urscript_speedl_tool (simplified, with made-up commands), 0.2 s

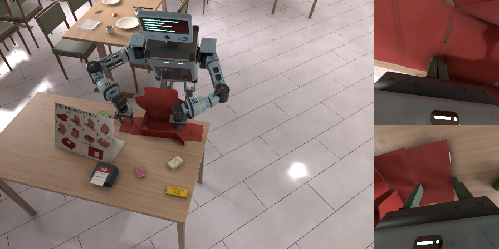R -424 1390 1233, 5 100 0, -99 5 16, 73. L -58 1393 1187, 2 97 22, -99 0 10, 3. Base. Camera 1410, 0 76 66, 100 0 0

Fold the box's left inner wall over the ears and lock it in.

right: speedl(in_tool([0.003, -0.006, -0.028, 0.00, 0.00, 0.00]), a=5)
right: rq_move(92)
left: speedl(in_tool([0.000, 0.000, 0.000, 0.00, 0.00, 0.00]), a=5)
left: rq_move(249)
set_base([0.000, 0.000, 0.00])
